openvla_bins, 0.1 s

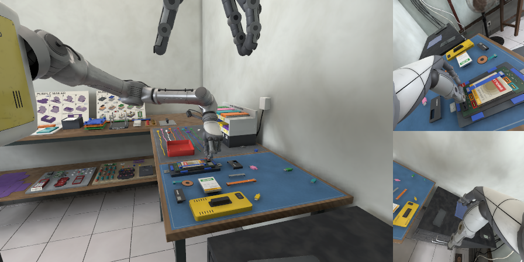R 9 -124 292, 2 97 25, 100 -2 4, 104, tips 9 -10 133, 25 112 135, 7 113 135, -11 113 131. L 49 106 815, -8 98 19, -28 -20 94, 1, tips 18 -38 123, 19 -61 125, 7 -49 68, -11 -47 60. Base. Camera 364, -2 -97 -25

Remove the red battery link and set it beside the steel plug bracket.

128 128 128 128 128 128 255 128 128 128 128 128 128 128 128 128 128 128 128 138 133 114 128 128 128 0 128 128 128 128 127 128 128 128 128 128 128 128 128 128 128
